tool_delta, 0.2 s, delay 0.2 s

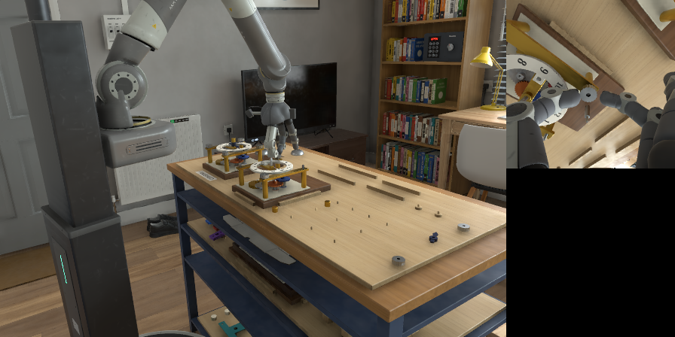R 64 351 1273, 1 100 0, 38 0 92, 26, tips 0 -26 158, 30 110 168, 0 23 161, -30 109 169. Base. Camera 461, -1 30 95, 100 5 0

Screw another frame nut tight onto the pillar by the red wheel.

R501499500500501392498t500501499i500514490m500500499r500516489 B500500500
